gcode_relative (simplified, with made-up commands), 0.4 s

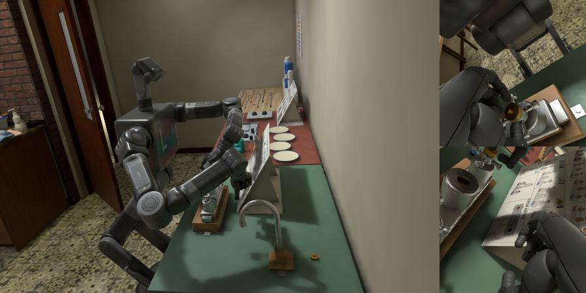R 420 -202 125, 0 0 -100, -2 100 0, 23, tips 16 21 107, 16 73 108, 6 44 74, -10 40 66, -21 39 60. L 290 -41 134, 0 1 -100, 100 9 0, 19, tips 17 -23 106, 17 -71 107, 7 -44 74, -10 -41 66, -22 -39 60. Base. Camera 609 -1231 747, -21 91 -36, 98 19 -11

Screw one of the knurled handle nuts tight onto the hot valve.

T1 G91 G1 X0.1 Y0.3 Z0.0 A0.0 B0.0 C0.0 S22.8
T2 G91 G1 X2.4 Y1.1 Z-0.7 A-0.1 B0.1 C46.4 S19.6
